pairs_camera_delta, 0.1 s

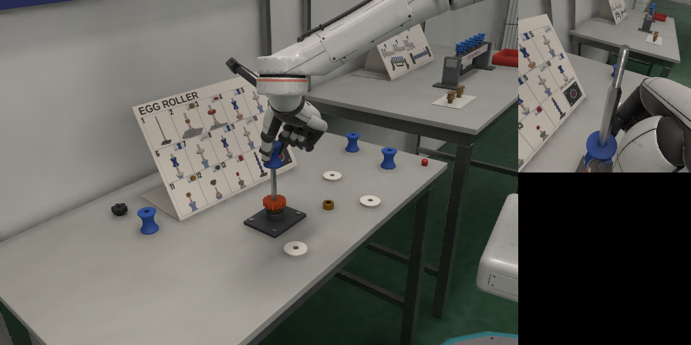R 33 -48 1065, -29 70 66, 63 -38 68, 10, tips 21 44 176, 22 88 178, 9 64 89, -15 61 79, -31 60 72. Base. Camera 617, -5 -89 -44

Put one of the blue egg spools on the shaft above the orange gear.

position x=+1 y=+41 z=+20 rotation rx=-0.3 ry=-0.2 rz=-0.1 grip=-10 thumb thumb_x=+3 thumb_y=+16 thumb_z=-5 index index_x=+3 index_y=-18 index_z=-6 middle middle_x=+0 middle_y=-1 middle_z=+0 ring ring_x=+0 ring_y=+1 ring_z=+0 little little_x=+1 little_y=+0 little_z=+0 | base forward=+0 left=+0 turn_left=+0.0
